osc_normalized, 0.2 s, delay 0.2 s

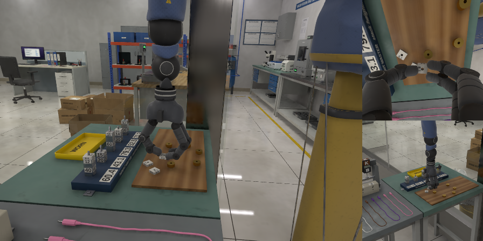R 14 -805 61, 0 -1 -100, 37 93 -1, 17, tips 0 -21 159, 15 19 160, -15 18 160. Base. Camera 629 -837 373, -94 12 -31, 12 99 3

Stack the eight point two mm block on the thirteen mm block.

[-0.302, -0.160, 0.091, 0.003, 0.000, 0.071, 0.98, 0.000, 0.000, 0.000, 0.000, 0.000, 0.000, 0.000, 0.000, 0.000, 0.000, 0.000, 0.000]
